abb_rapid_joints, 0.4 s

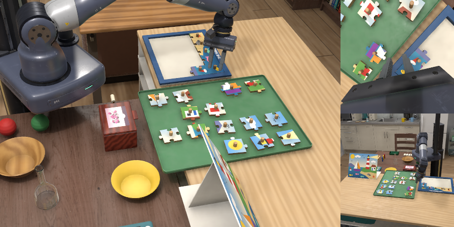R joints -69 75 37 -13 79 -47, 322 547 72, 14 -25 -96, -87 -49 1, 30. Torso joints 584. Base. Camera 1191 -485 1011, -55 51 -66, 66 75 3
MoveAbsJ [-68.9,75.0,37.3,-12.7,78.8,-47.0], vmax, fine, tool0;
g_MoveTo 29.6;
Set_torso [583.8];
Set_base [0.0,0.0,0.0];

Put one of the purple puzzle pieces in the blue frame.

MoveAbsJ [-59.6,76.2,35.5,-1.7,69.5,-56.8], vmax, fine, tool0;
